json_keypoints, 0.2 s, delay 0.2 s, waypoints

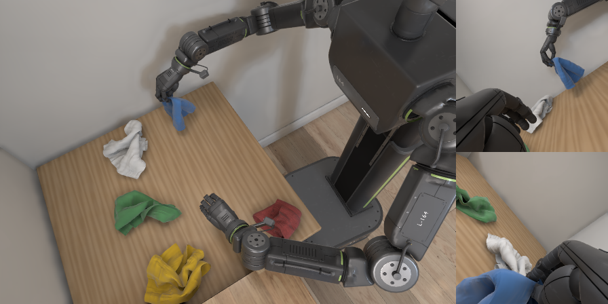R 564 -356 983, 24 -3 -97, 95 23 22, 0, tips 6 48 98, 18 42 103, 3 54 107, -11 43 103, -23 44 92. L 549 54 947, 11 -52 -84, -32 79 -53, 50, tips 12 -8 105, 17 -71 106, 3 -71 105, -11 -71 102, -23 -73 92. Base. Camera 567 368 1802, -11 -48 -87, -92 38 -9
{"right": {"points": [535.5, -352.0, 1099.5, 554.4, -358.0, 980.7, 573.4, -353.5, 985.2], "thumb": [6.0, 47.8, 98.3], "index": [17.6, 41.7, 103.0], "middle": [2.6, 54.1, 107.5], "ring": [-10.8, 43.5, 102.8], "little": [-22.8, 44.4, 91.6]}, "left": {"points": [535.3, 116.5, 1048.3, 538.1, 80.9, 928.5, 560.1, 26.2, 965.5], "thumb": [12.1, -8.4, 104.7], "index": [17.4, -70.7, 105.6], "middle": [3.2, -70.5, 105.5], "ring": [-10.6, -71.3, 102.3], "little": [-23.2, -73.0, 92.0]}, "base": [0.0, 0.0, 0.000]}

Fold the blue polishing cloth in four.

{"right": {"points": [496.7, -388.4, 1069.1, 516.7, -395.9, 950.6, 535.9, -392.8, 955.3], "thumb": [16.4, 68.3, 84.6], "index": [16.8, 29.6, 95.9], "middle": [4.3, 37.6, 100.2], "ring": [-10.4, 44.2, 102.5], "little": [-23.6, 45.3, 91.6]}, "left": {"points": [535.6, 116.4, 1048.8, 538.0, 81.7, 928.7, 560.5, 26.8, 965.3], "thumb": [12.2, -8.5, 104.7], "index": [17.4, -70.9, 105.6], "middle": [3.3, -70.3, 105.5], "ring": [-10.6, -70.9, 102.3]}, "base": [-0.4, 0.0, 0.000]}
